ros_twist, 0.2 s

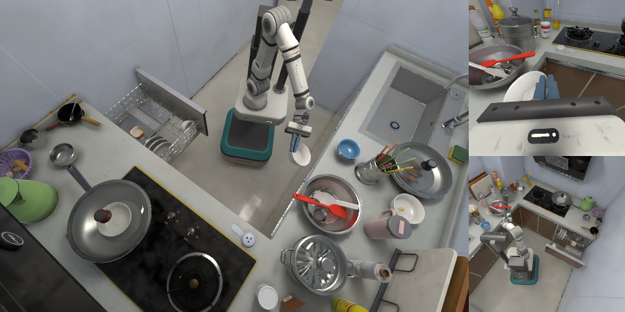R 507 208 968, 92 -8 -37, -5 -99 10, 5. Base. Camera 979 -21 1857, -40 -4 -92, -17 98 3

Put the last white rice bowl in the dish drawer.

twist: {linear: {x: 0.062, y: -0.279, z: -0.065}, angular: {x: -0.49, y: 0.28, z: 0.21}}
gripper: {position: 0.001}
cmd_vel: {linear: {x: 0.000, y: 0.000}, angular: {z: 0.00}}
